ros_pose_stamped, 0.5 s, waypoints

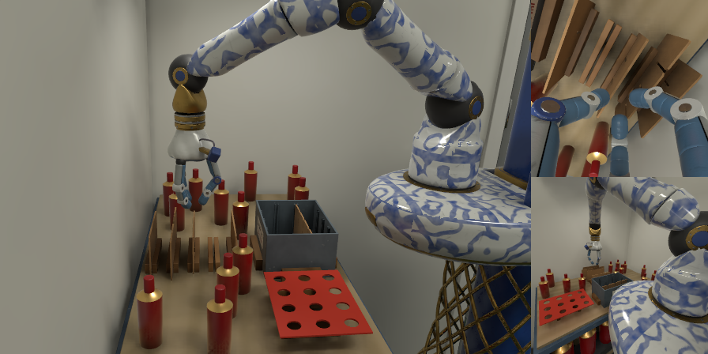R 599 -6 151, -2 -1 -100, 100 0 -2, 23, tips 0 -20 147, 17 10 147, -17 10 147. Base. Camera 583 880 485, -14 -94 -31, -99 14 4
pose: {position: {x: 0.5985, y: -0.0055, z: 0.1508}, orientation: {x: -0.707, y: -0.707, z: 0.011, w: 0.005}}
gripper: {position: 0.0234}
thumb: {thumb_x: 0.0000, thumb_y: -0.0199, thumb_z: 0.1466}
index: {index_x: 0.0168, index_y: 0.0100, index_z: 0.1466}
middle: {middle_x: -0.0169, middle_y: 0.0099, middle_z: 0.1469}
base: {forward: 0.0000, left: 0.0000, turn_left: 0.000}

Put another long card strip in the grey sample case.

pose: {position: {x: 0.6423, y: -0.0058, z: 0.1245}, orientation: {x: -0.705, y: -0.709, z: 0.012, w: 0.007}}
gripper: {position: 0.0235}
thumb: {thumb_x: 0.0000, thumb_y: -0.0201, thumb_z: 0.1468}
index: {index_x: 0.0162, index_y: 0.0099, index_z: 0.1464}
middle: {middle_x: -0.0162, middle_y: 0.0098, middle_z: 0.1467}
base: {forward: 0.0003, left: 0.0001, turn_left: 0.000}
